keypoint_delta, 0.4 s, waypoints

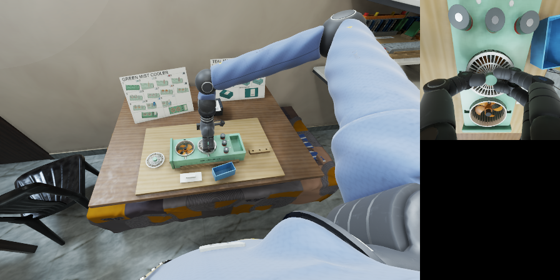R -18 679 540, -2 100 -3, 13 -3 -99, 13, tips 0 -19 156, 15 15 158, -15 18 158. Base. Head -18 50. Camera 1579, 0 76 65, 100 0 0

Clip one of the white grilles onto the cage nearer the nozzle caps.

R500512500503499486500500512t500506500i500496501m500493500 B500500500 E499500
